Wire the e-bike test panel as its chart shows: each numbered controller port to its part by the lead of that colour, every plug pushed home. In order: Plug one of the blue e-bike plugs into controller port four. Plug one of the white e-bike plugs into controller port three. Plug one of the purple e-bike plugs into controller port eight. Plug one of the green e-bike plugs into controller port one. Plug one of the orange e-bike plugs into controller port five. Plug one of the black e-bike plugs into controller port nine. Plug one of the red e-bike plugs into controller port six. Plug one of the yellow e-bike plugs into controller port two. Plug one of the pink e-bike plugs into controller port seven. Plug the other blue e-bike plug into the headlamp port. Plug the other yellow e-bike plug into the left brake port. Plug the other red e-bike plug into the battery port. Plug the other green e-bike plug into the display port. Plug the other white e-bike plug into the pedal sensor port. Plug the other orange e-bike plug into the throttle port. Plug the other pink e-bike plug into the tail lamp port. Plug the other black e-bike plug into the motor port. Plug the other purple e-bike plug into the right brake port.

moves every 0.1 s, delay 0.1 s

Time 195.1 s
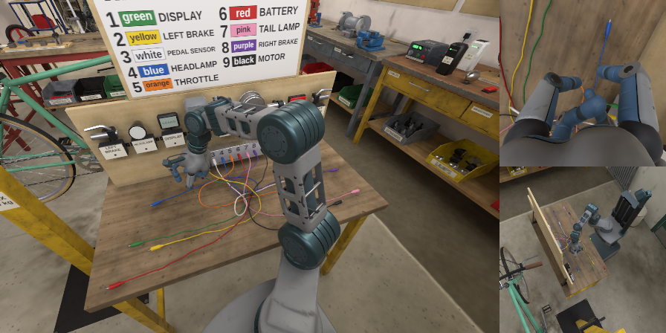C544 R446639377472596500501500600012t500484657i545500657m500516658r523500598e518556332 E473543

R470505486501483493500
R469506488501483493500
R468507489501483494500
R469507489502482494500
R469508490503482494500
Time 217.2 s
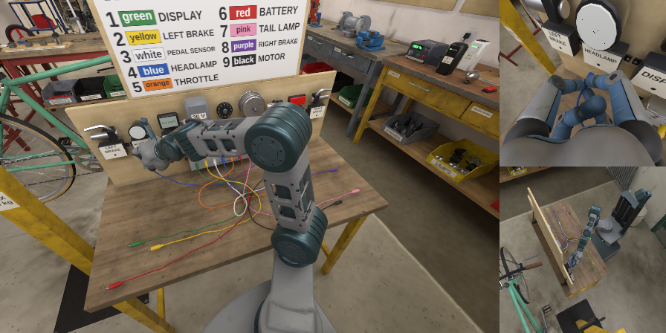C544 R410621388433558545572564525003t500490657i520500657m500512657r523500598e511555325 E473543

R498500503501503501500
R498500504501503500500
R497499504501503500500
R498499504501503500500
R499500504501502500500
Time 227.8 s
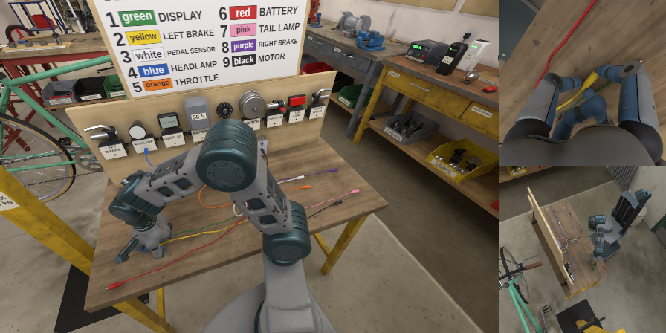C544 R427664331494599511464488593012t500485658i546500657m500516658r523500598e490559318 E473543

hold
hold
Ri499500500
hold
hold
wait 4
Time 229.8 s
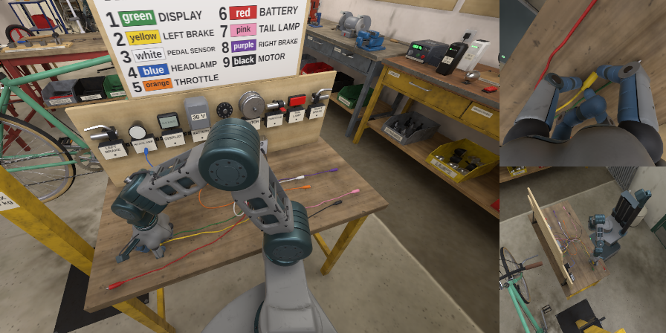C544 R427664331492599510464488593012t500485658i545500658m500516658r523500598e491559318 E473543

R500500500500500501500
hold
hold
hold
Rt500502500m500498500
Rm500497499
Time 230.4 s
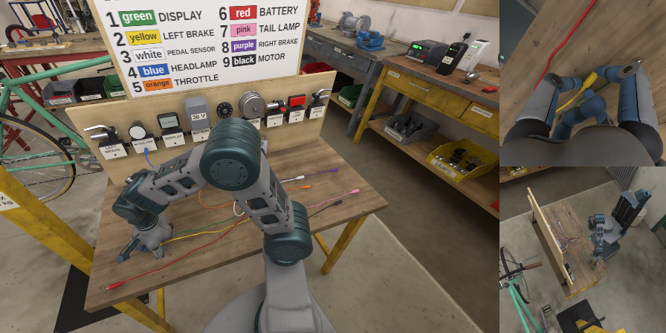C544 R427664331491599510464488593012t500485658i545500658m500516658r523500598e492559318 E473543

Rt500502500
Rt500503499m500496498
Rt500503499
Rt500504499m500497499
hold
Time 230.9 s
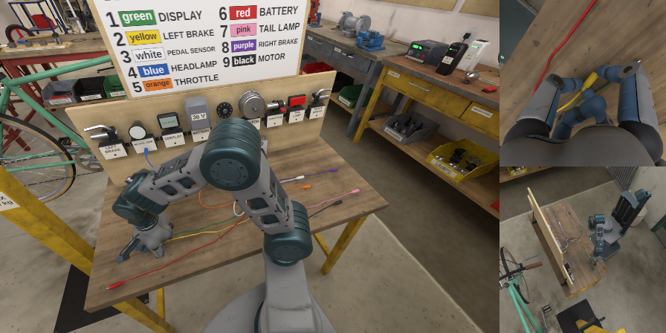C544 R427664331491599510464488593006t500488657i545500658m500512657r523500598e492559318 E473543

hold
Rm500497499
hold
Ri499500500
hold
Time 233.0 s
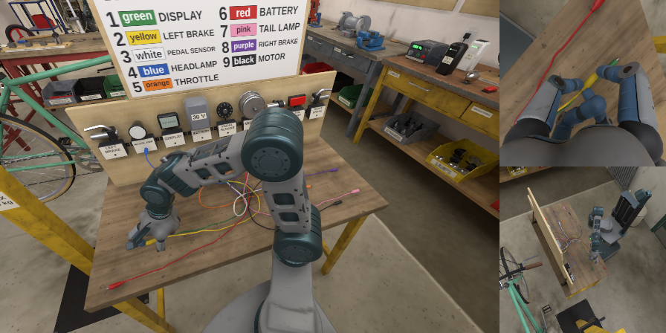C544 R428654330469595500464488593004t500489658i545500658m500512657r523500598e509554320 E473543

Ri492500502
Ri493500502
Ri493500502
Ri493500502
Ri489500500
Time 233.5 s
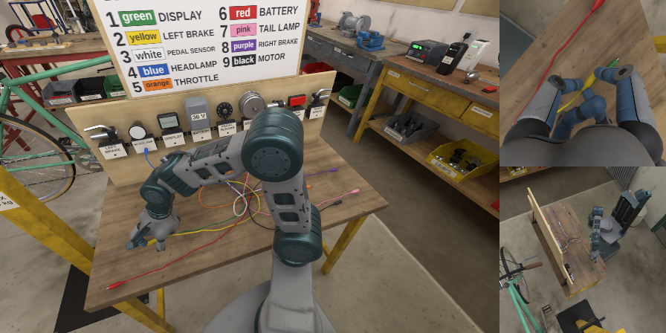C544 R428654331469595500464488593004t500489658i539500660m500512657r523500598e509554320 E473543

Ri486500498
Ri483500495
hold
hold
hold
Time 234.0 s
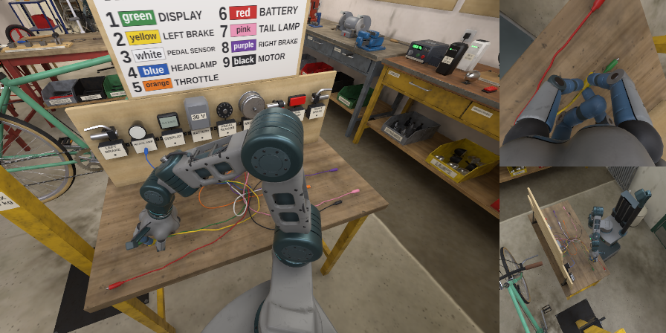C544 R428654331469595500464488593004t500489658i523500658m500512657r523500598e509554320 E473543

R503488501500501500500i501500500
R504477502500503501500i502500501
R499472506499508503500i504500501
R492475510498514504500
R486480513497518504500i503500501
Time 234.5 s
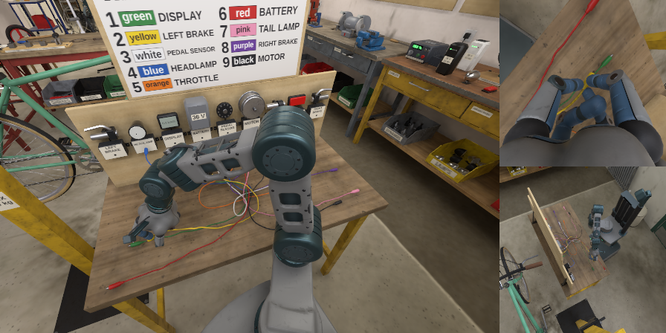C544 R429646332467594502470488595004t500489658i522500657m500512657r523500598e514553319 E473543

R484484513497518505500i499500500
R483487512498518506500
R484487512499519506500
R484487512499519506500
R483487512500518506500
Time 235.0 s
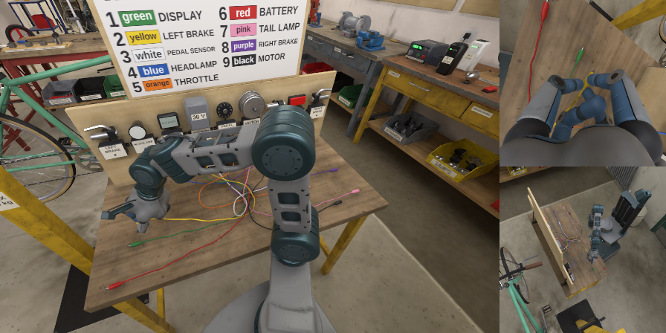C544 R421637339460591510503491600004t500489658i524500658m500512657r523500598e513553319 E473543

R483487512500518506500
R484487512500518506500
R484486512501518506500
R483487512502519506500
R482487511502519506500
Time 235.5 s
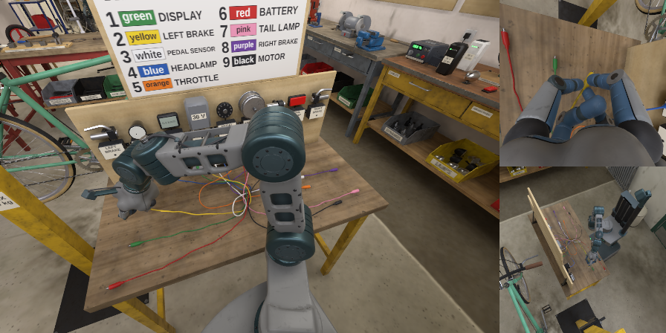C544 R412630345456587523537494593003t500489658i523500658m500512657r523500598e508553318 E473543

R483487511502518505500
R483487512502518505500
R483487511503519505500
R482487511504519505500
R482487511504518505500
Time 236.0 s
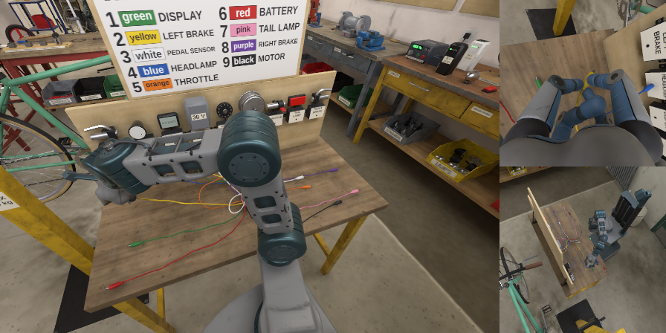C544 R403623352459582540566497575004t500489657i523500658m500512657r523500598e497554316 E473543

R482487511504518505500
R482487512505519505500
R481488513505518504500
R481491515505517503500
R482497521504514503500
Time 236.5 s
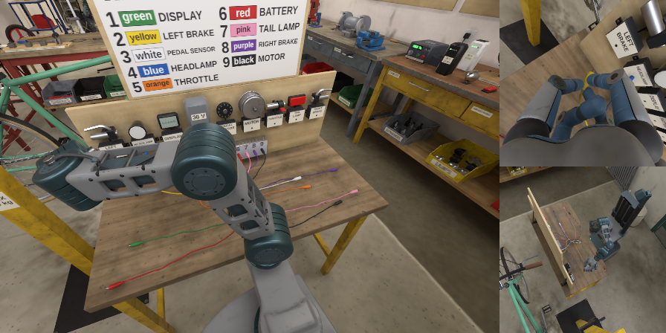C544 R394616359469576557587499549004t500489657i523500658m500512657r523500598e480558312 E473543

R483504527503510502500
R487509530
R489511528502501500500
R491510524
R492509520e492511510
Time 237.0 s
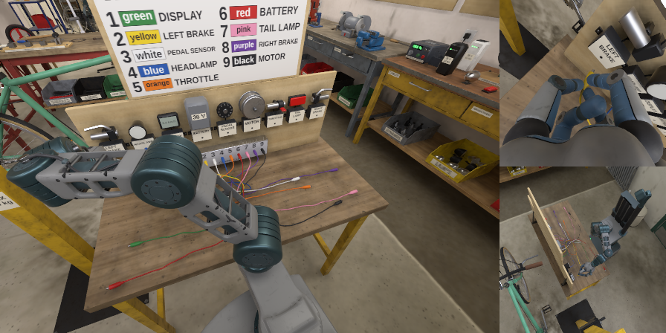C544 R386618373476573564594500535004t500489657i523500658m500512657r523500598e465564313 E473543

R496505512
R499502505
R500499500500500501500
hold
hold
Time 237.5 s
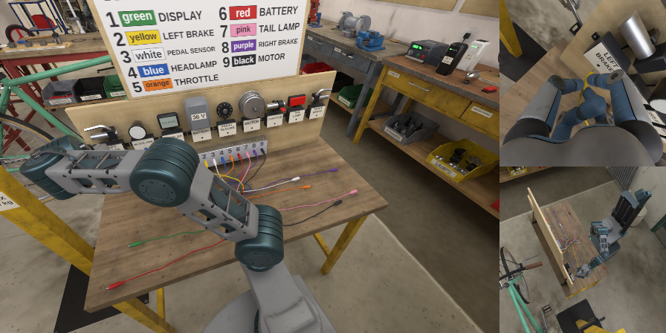C544 R384621378476572565594500535004t500489657i523500658m500512657r523500598e463567316 E473543

hold
hold
R499500501500501500500
R498500503500503500500
R497501504500504499500
R497501504499504499500
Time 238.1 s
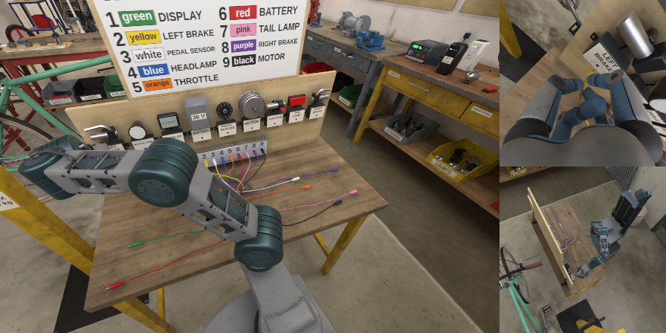C544 R384621379477572565594500533004t500490657i523500658m500512657r523500598e461567316 E473543

R498500504499504500500
R498499504500503500500
R498500504500502500500
R498501504500502500500
R499500504
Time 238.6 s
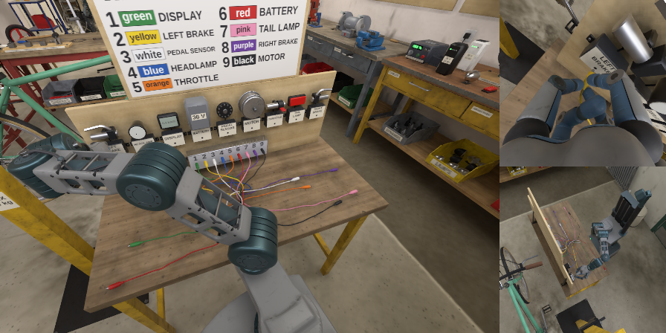C544 R383621381482573566596500527004t500490657i523500658m500512657r523500598e456569316 E473543

R499499503
hold
hold
hold
R499500503i498500499
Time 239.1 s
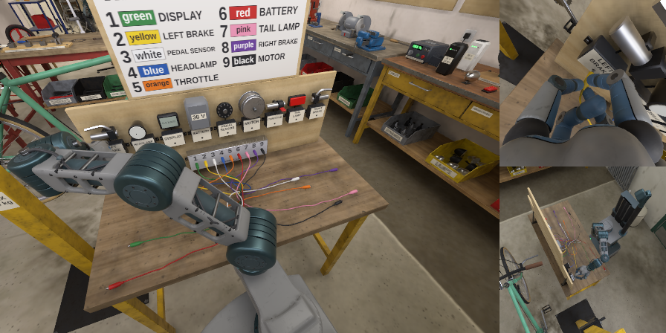C544 R383621382482573566596500526004t500490657i523500658m500512657r523500598e455570316 E473543

R498500505i497500499
R497500507
R498500508i497500499
R498500510
R498501511
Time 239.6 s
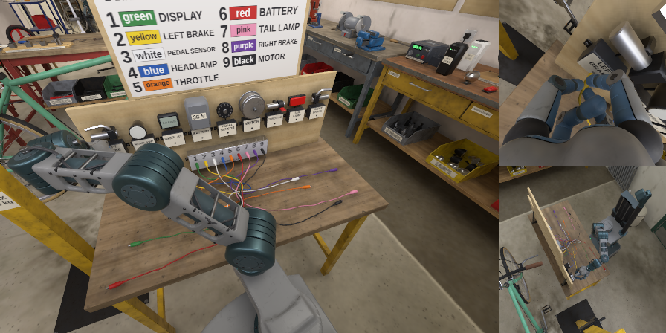C543 R382621384482573566596500526003t500490657i521500657m500512657r523500598e454571317 E473543

R499501511
Ri502500501
Ri503500501
Ri504500502
Ri504500502
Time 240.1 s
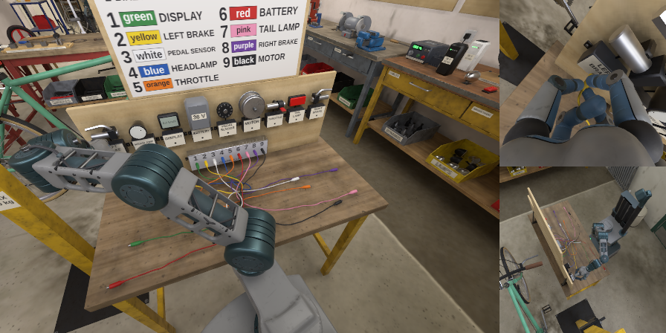C543 R381621385482573565596500527003t500490657i522500657m500512657r523500598e453571318 E473543

hold
Ri499500500
R501501510
R503500511
R504500511
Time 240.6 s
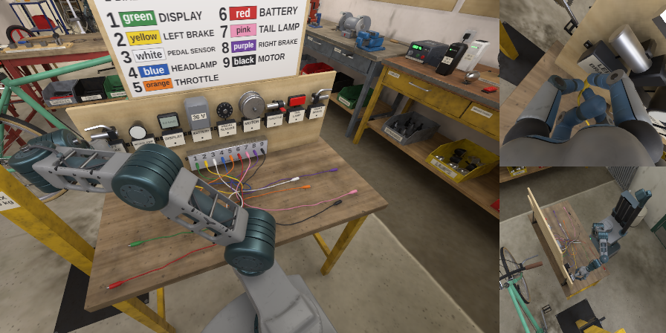C543 R381621385482573565596500527003t500490657i524500659m500512657r523500598e453571318 E473543

hold
R501501506i498500499
Ri497500498
hold
R501500506i497500498
R502500502i497500498
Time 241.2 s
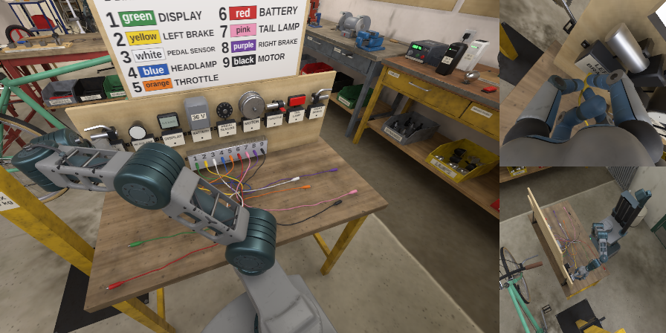C543 R382621385482573566596500527004t500490657i522500658m500513657r523500598e454571318 E473543

R504500498
R505501495
R505500492i502500502
R504500490i504500503m500498499
R504500490i505500503m500498499
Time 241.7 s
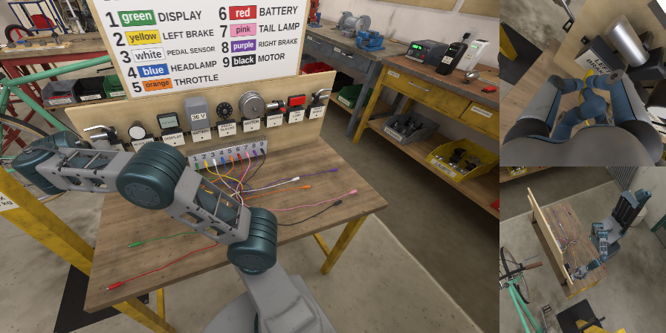C544 R383621383482573566596500526003t500489658i520500656m500511657r523500598e456570317 E473543

R502500493i502500501
Ri499500499
R500500499
hold
hold
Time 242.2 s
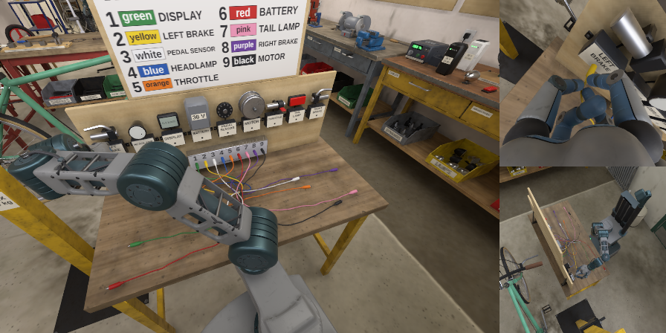C544 R384621380482573566596500526002t500490657i523500658m500511657r523500598e457569316 E473543

Rt500494500i507500499m500505501
hold
Ri508500499
Ri510500500
Ri511500500
Ri512500501
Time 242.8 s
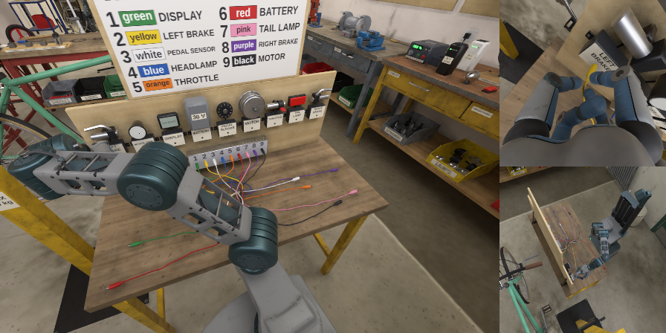C544 R384621380482573566596500526012t500484657i531500657m500516658r523500598e457569316 E473543

R501500501i511500501
hold
hold
Ri502500500
hold
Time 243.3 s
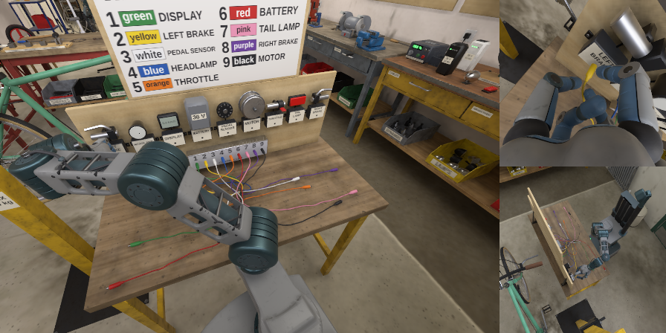C544 R384621381482573566596500526013t500484657i545500658m500516658r523500598e457569316 E473543

hold
R502490493500499500500
R504481485499498500500
R509478473498493499500
R513483465496489498500
R516490462494485497500
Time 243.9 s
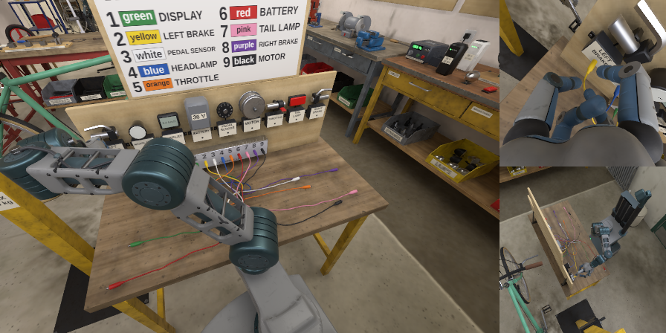C544 R387614372478574563594500533013t500484657i545500658m500516658r523500598e462565313 E473543

R515498461493483497500
R515502462493483496500
R514503463493483496500
R513504465493482496500
R512506468493482495500
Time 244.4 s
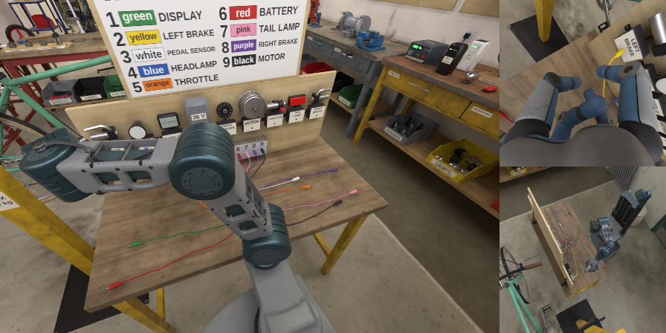C544 R394614352466582546580499560013t500484657i545500658m500516658r523500598e481557313 E473543

R511508470494482494500
R509510472494482494500
R509511474494482494500
R508511476495483494500
R508512475495483494500
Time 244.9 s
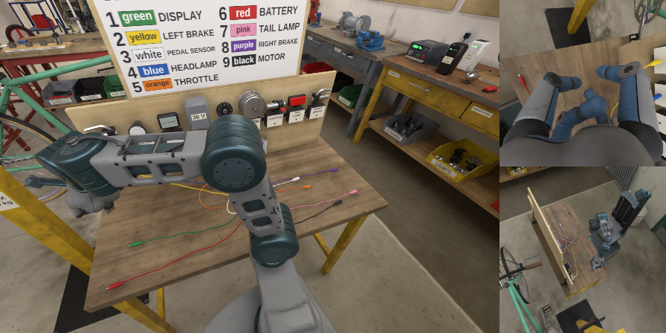C544 R399618336463589527557499582013t500484657i545500658m500516658r523500598e492555314 E473543

R508512475496482494500
R508511476496482494500
R507511476496482493500
R507512476497482493500
R508512476498483493500
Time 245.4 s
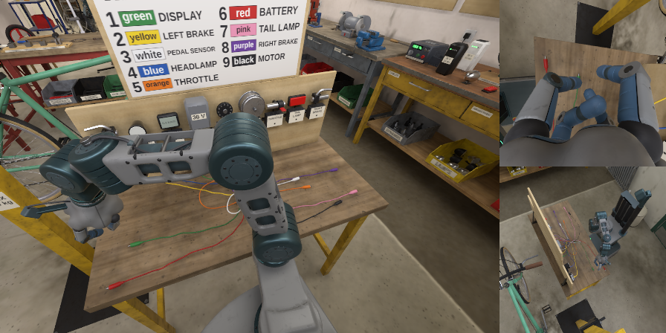C544 R403625323468594510528499596013t500484657i545500658m500516658r523500598e495554315 E473543

R507513477498483493500
R505515479498482492500
R504517482499482492500
R504518483500483493500
R503519485500483493500
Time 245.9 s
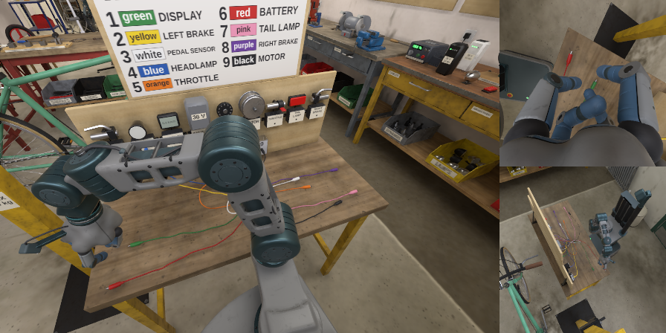C544 R406633311479598500496499600013t500484657i545500658m500516658r523500598e492555315 E473543

R502521488500483493500
R502523490501483493500
R502524490501484494500
R501528491501487495500e483511497
R500533494501490496500
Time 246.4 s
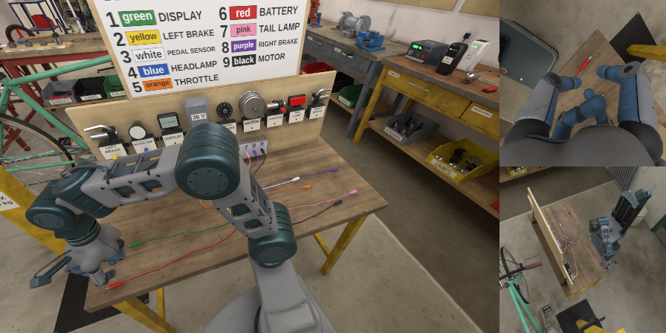C544 R408645305491600497467500594013t500484657i545500658m500516658r523500598e483558313 E473543

R499532496
R498525498
R499514499
hold
R501500500
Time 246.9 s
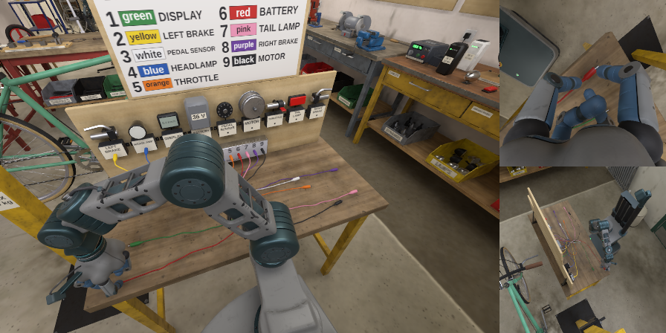C544 R407657304494600497461500592013t500484657i545500658m500516658r523500598e476562312 E473543

hold
hold
R499502500503500500500
R499505499506500500500
R498507498508500501500
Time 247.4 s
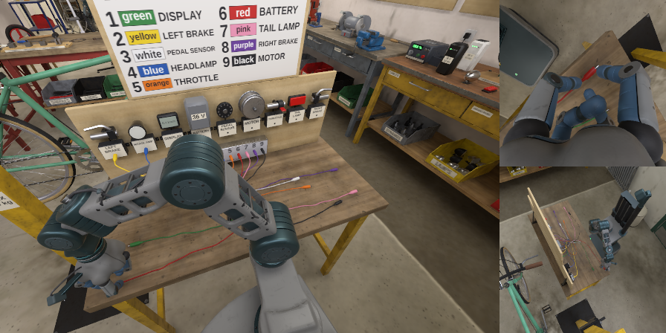C544 R407658304494600500461498592013t500484657i545500658m500516658r523500598e476562312 E473543

R499507498508500501500
R500508499506500501500
R500509500504500500500
R499508500
R499507500501500500500
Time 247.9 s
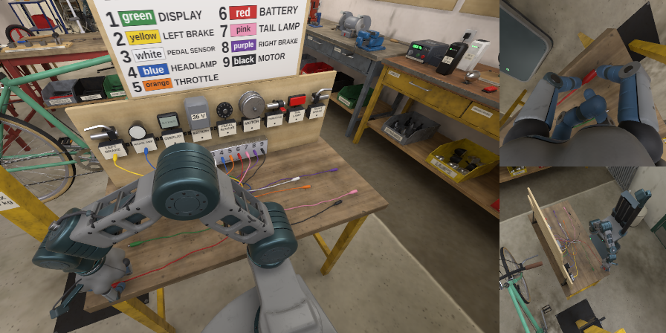C544 R407662303494599510461488591013t500484657i545500658m500516658r523500598e474563307 E473543

R500505500
hold
Ri499500499
hold
Ri498500499
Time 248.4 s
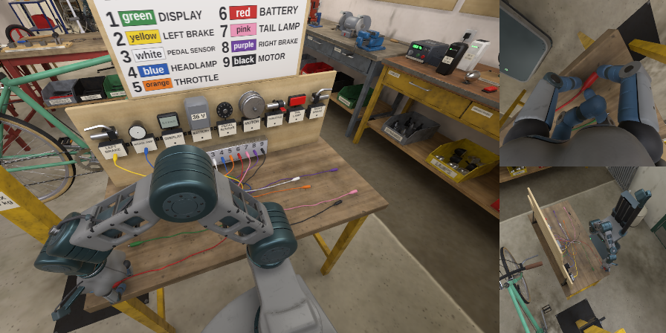C544 R406663303493599511461488591013t500484657i546500657m500516658r523500598e473564307 E473543

Ri498500500
hold
Rt500502500m500498500
Rm500497499
hold
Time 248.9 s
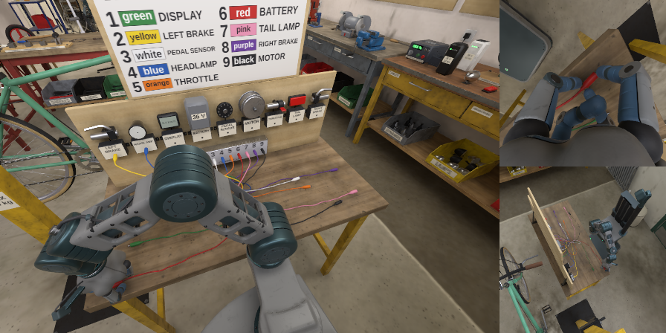C544 R407663303493599511461488591011t500485657i545500657m500515658r523500598e473564307 E473543

Rt500502500i499500501m500497499
Rt500502500m500497499
hold
Rt500502500i499500500m500497499
Ri500500499m500497499
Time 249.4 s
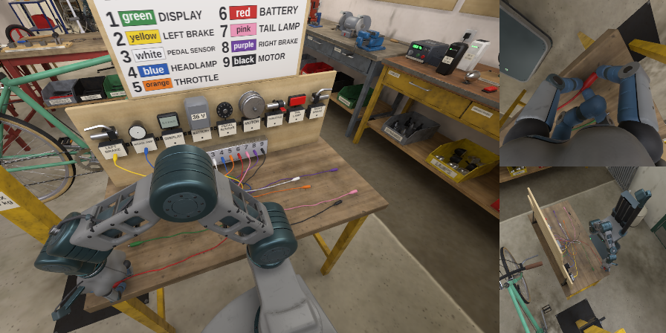C544 R407663303493599510461488591006t500487657i545500658m500512657r523500598e473564307 E473543

Ri501500499
Rm500497498
hold
hold
R500498501i500500501m500498499
